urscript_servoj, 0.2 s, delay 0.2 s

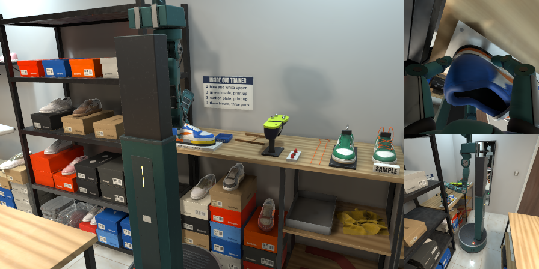R joints -17 1 114 39 -101 117, 355 152 63, 0 -2 -100, 5 -100 2, 86, tips 0 -50 152, 44 26 152, -45 26 152. Torso joints 782. Base. Camera -1141 -853 559, 84 47 -27, 48 -87 -3
servoj([-0.2949, 0.0143, 1.9930, 0.6733, -1.7622, 2.0391])
rq_move(107)
set_thumb([0.000, -0.050, 0.152])
set_index([0.044, 0.026, 0.152])
set_middle([-0.045, 0.026, 0.152])
set_torso([0.782])
set_base([0.000, 0.000, 0.0000])

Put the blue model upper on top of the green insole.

servoj([-0.2974, 0.0144, 1.9935, 0.6694, -1.7620, 2.0405])
rq_move(102)
set_thumb([0.000, -0.052, 0.152])
set_index([0.046, 0.027, 0.152])
set_middle([-0.047, 0.027, 0.152])
